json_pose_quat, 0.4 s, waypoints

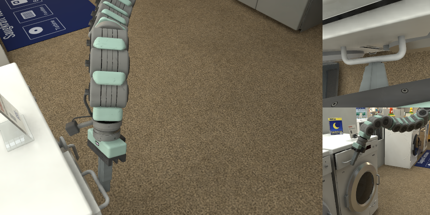R 730 -355 732, 30 -33 -89, -95 -10 -28, 0. Camera 1104 -433 1384, -58 39 -72, 56 83 0
{"arm": {"position": [0.730, -0.355, 0.732], "rotation": [0.016, 0.705, -0.671, 0.229], "gripper": 0.000}}

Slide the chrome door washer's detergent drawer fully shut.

{"arm": {"position": [0.730, -0.368, 0.734], "rotation": [0.017, 0.703, -0.673, 0.230]}}
